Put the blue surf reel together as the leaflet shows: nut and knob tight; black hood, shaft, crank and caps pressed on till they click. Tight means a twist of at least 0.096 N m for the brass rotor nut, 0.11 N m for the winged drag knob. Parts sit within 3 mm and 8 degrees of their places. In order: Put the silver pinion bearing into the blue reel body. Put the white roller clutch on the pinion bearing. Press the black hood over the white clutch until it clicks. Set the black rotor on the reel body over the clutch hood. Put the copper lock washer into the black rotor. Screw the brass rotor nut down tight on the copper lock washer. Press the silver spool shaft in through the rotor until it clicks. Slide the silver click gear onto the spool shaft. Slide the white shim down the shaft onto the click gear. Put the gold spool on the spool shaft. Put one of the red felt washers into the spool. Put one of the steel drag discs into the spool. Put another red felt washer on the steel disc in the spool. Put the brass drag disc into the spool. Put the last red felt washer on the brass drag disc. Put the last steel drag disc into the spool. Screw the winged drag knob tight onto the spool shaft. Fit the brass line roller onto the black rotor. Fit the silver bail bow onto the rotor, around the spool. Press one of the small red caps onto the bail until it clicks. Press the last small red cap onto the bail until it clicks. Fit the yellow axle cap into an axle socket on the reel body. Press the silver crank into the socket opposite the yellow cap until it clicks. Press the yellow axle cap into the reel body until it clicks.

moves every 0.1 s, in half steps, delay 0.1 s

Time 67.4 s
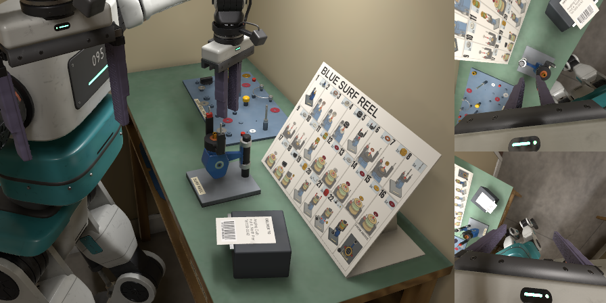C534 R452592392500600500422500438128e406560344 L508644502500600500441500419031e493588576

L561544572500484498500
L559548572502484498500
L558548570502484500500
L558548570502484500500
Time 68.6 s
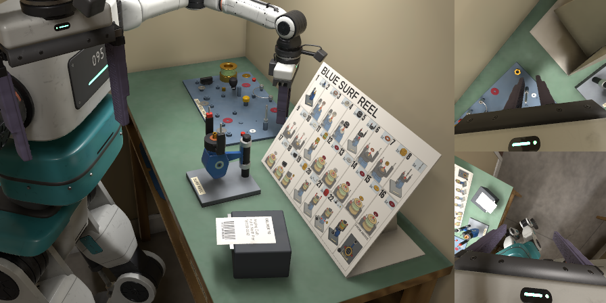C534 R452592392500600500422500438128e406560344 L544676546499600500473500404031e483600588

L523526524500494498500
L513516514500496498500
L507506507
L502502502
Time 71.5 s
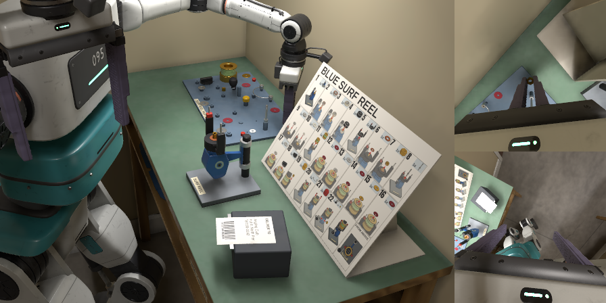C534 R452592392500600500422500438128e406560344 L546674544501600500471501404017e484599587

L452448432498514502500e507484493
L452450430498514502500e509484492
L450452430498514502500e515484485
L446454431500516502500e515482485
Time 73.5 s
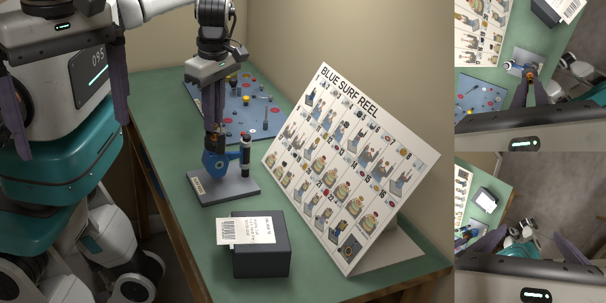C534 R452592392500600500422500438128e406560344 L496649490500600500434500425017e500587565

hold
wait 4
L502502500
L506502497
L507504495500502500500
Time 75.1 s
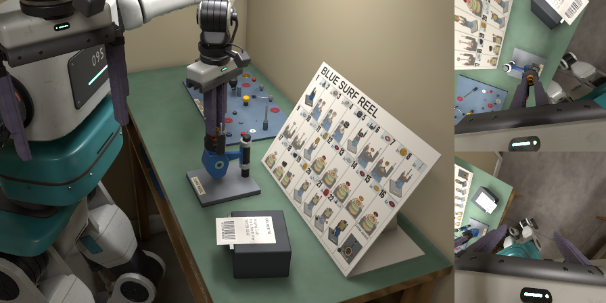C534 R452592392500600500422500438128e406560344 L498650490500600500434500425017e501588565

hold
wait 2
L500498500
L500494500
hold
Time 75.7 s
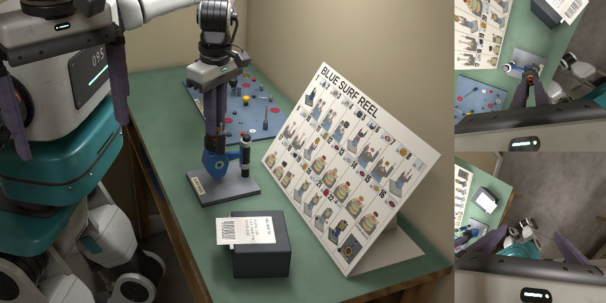C534 R452592392500600500422500438128e406560344 L497650490500600500434500425017e501588565

hold
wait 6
L498502498500498500500
L498504498
L498508500
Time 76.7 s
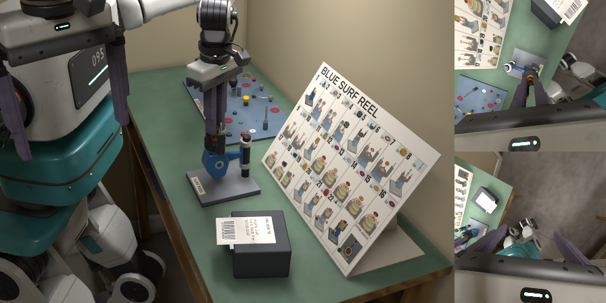C534 R452592392500600500422500438128e406560344 L497650489500600500434500425017e501588564

L500510500
L500512500
L500500500
hold
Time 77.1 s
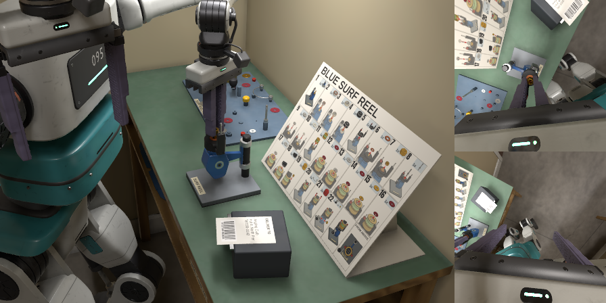C534 R451592392500600500422500438128e406560344 L497651489500600500434500425017e501588564

hold
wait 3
L500500500
L500502500
L500506500
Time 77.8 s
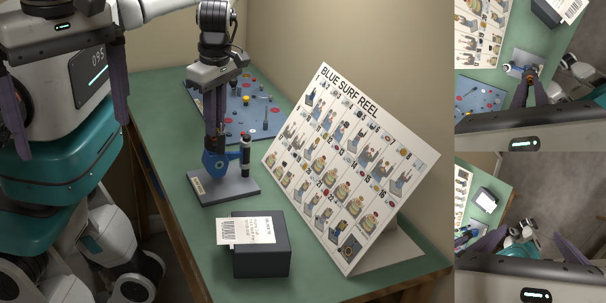C534 R452592392500600500422500438128e406560344 L497650489500600500434500425017e501588564

L500508500
L500506500
L500506500
L500506500
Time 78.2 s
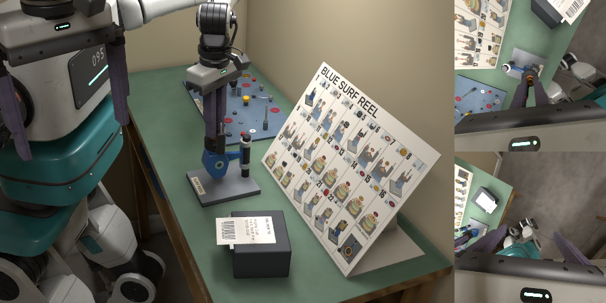C534 R452592392500600500422500438128e406560344 L497652489500600500434500425017e501589564

L500506500
L500506500
L500506500
hold
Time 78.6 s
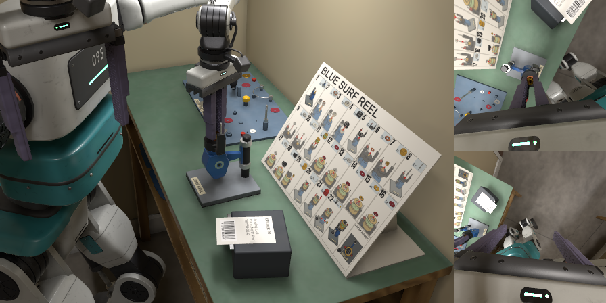C534 R451591392500600500422500438128e406560344 L497653489500600500434500425017e501590564

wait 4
L502508498
L500506498
L498506498
L498506500
hold
L498506502
hold
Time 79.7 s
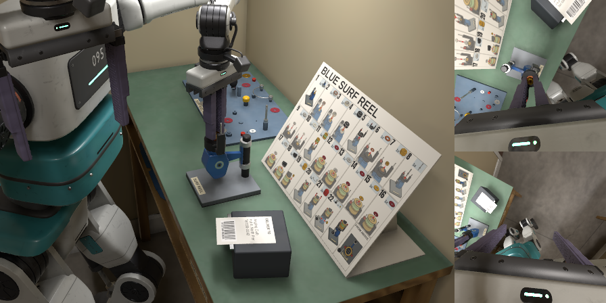C534 R451592392500600500422500438128e406560344 L497653489500600500434500425017e501590565

L500506502
L501506504
L503506504
L502508502
L504506501
hold
L504508499
L504506497
hold
L503506495
L501506496
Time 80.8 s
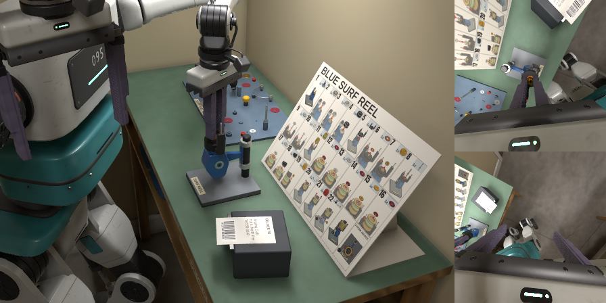C534 R451591392500600500422500438128e406560344 L497653489500600500434500425017e501590564

L499506494
hold
L497506496
L495506497
hold
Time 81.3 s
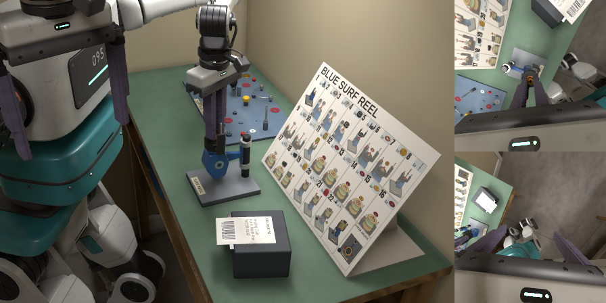C534 R452592392500600500422500438128e406560344 L497653489500600500434500425017e501590564

L493506497
L494506499
L492506502
L493506503
L494506503
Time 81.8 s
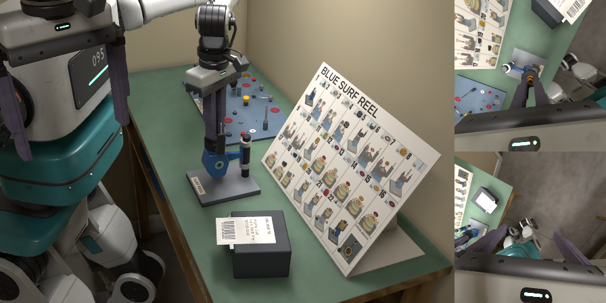C534 R452592392500600500422500438128e406560344 L497653489501600500435500424017e501590565

L495506505
L495506507
L498508509
L500508508
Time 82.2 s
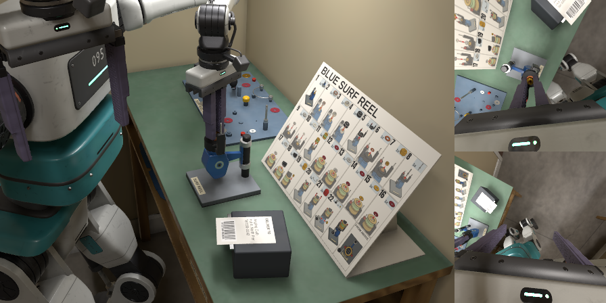C534 R451592391500600500422500438128e406560344 L497653489501600499434500425017e500590565

hold
L502508508
L505508507
hold
hold
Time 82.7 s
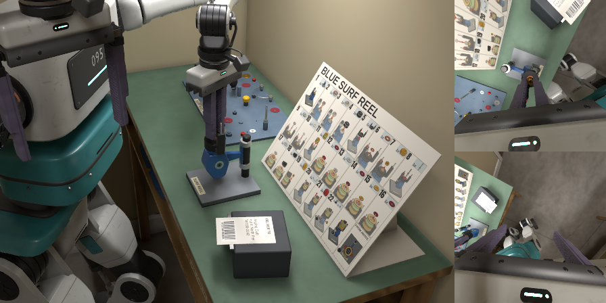C534 R451592392500600500422500438128e406560344 L497653489500600499434499425017e500590565

L507508505
L509506502
hold
L508508500
L508508498
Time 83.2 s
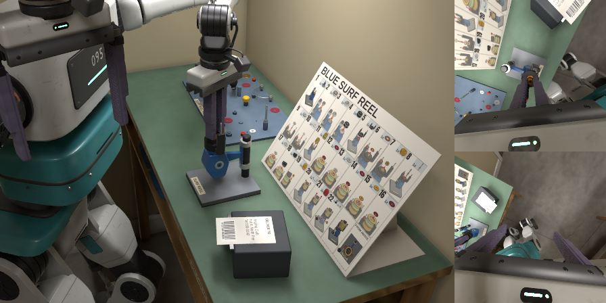C534 R451591392500600500422500438128e406560344 L497653489499600500434499425017e501590565

L507506497
hold
L505506495
L505506493
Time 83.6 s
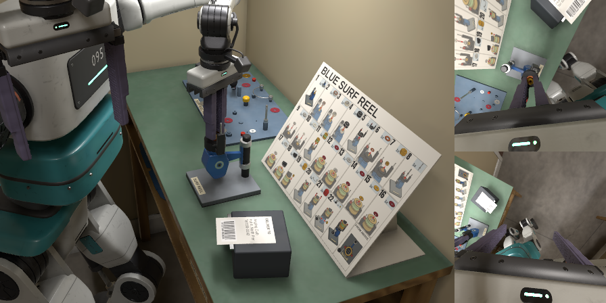C534 R451591392500600500422500438128e406560344 L497653489499600500434500425017e501590564

L503506493
L501506494
L499504494
hold
L497506494
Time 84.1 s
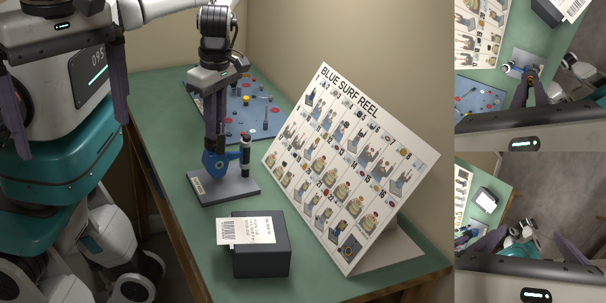C534 R452591392500600500422500438128e406560344 L497653489500600501434500425017e501590564

L495506497
L493506497
L494506499
L494506501
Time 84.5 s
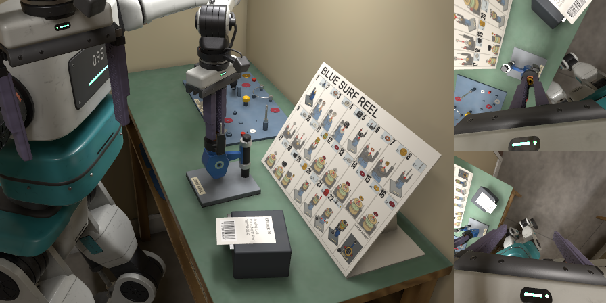C534 R452592392500600500422500438128e406560344 L497653489500600500434501424017e501590564

L493506503
L494506503
L495506505
L495506507
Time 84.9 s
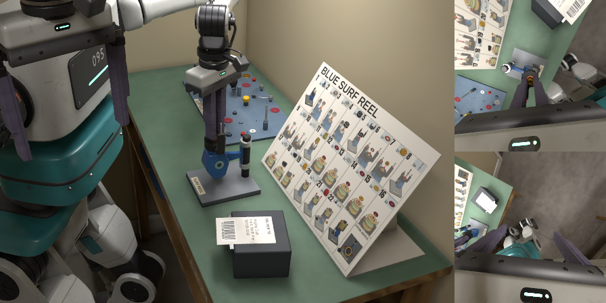C534 R452592392500600500422500438128e406560344 L497653489501600500434500424017e501590565

L497508507
L500508508
L499508506
hold
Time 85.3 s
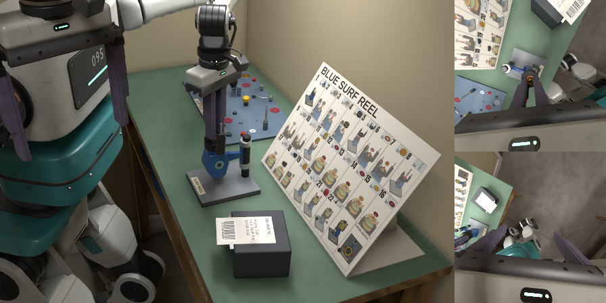C534 R451592392500600500422500438128e406560344 L497653489500600499434500425017e500590565

L501508506
hold
L501508504
L499508506
L501506506502502502500
L501508504502504502500
hold
L501506506502496500500
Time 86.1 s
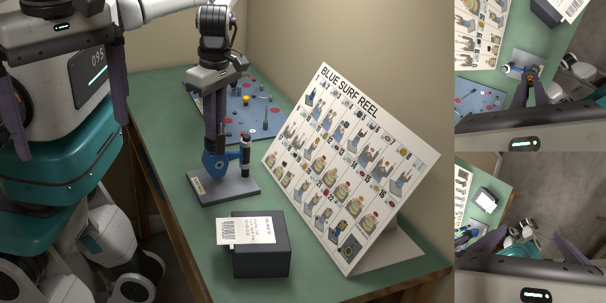C534 R451592392500600500422500438128e406560344 L497653489500600499433500426017e501590565

L501508504502492500500
hold
L501506506502502502500
L501506504502508502500
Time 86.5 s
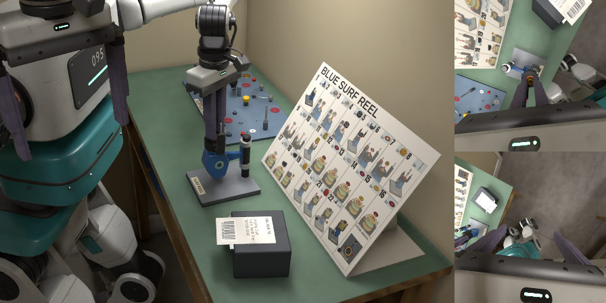C534 R451592392500600500422500438128e406560344 L497653489500600499435500424017e501590565

hold
L501508506502498500500
L501508506502492500500
L503508504
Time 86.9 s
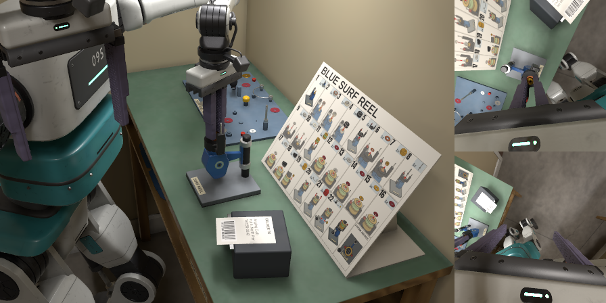C534 R451592392500600500422500438128e406560344 L497653489500600499434500425017e501590565

L503506504502500500500
L503506506502506500500
L503508504502506500500
L502508502502500500500
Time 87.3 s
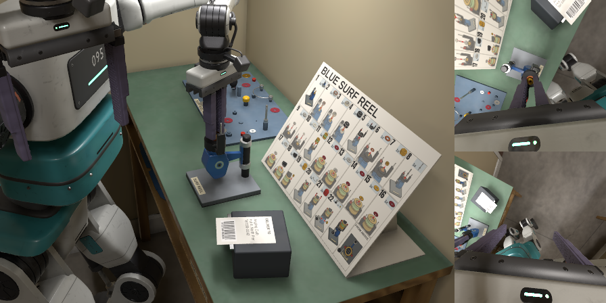C534 R451592392500600500422500438128e406560344 L497653489500600499434500425017e501590565

L504506501502494500500
L503506504502494500500
L502506502502498500500
L502506500502504500500
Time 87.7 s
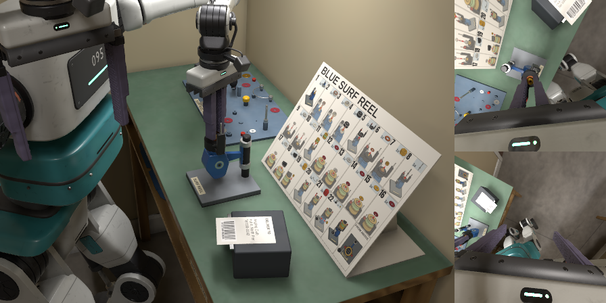C534 R451592392500600500422500438128e406560344 L497653489500600499435500424017e501590565

L502508502502508500500
L500506502500502500500
L500506502500494500500
L500506502502492500500
